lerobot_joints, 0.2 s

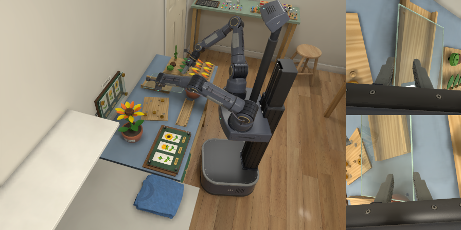R joints 81 31 52 112 -5 26 -14, 441 -373 107, 50 36 -79, -28 -79 -54, 34. L joints -22 76 9 48 5 38 10, 632 -205 94, 19 -61 -77, -19 -79 58, 34. Torso joints 498. Base. Camera 468 1286 1335, 2 -69 -72, -100 -5 2
{"right_j1.pos": 81.0, "right_j2.pos": 30.6, "right_j3.pos": 51.5, "right_j4.pos": 111.8, "right_j5.pos": -4.6, "right_j6.pos": 25.6, "right_j7.pos": -14.4, "right_grip.pos": 31, "left_j1.pos": -21.9, "left_j2.pos": 76.2, "left_j3.pos": 9.4, "left_j4.pos": 48.4, "left_j5.pos": 4.7, "left_j6.pos": 38.5, "left_j7.pos": 10.2, "left_grip.pos": 31, "t1.pos": 498.0, "forward.pos": 0.0, "left.pos": 0.0, "turn_left.pos": 0.0}

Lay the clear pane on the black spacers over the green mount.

{"right_j1.pos": 83.9, "right_j2.pos": 31.0, "right_j3.pos": 52.2, "right_j4.pos": 110.9, "right_j5.pos": -3.1, "right_j6.pos": 30.1, "right_j7.pos": -15.1, "right_grip.pos": 31, "left_j1.pos": -21.2, "left_j2.pos": 79.6, "left_j3.pos": 9.9, "left_j4.pos": 41.6, "left_j5.pos": 5.0, "left_j6.pos": 46.6, "left_j7.pos": 9.9, "left_grip.pos": 31, "t1.pos": 498.0, "forward.pos": 0.0, "left.pos": -0.1, "turn_left.pos": 0.0}
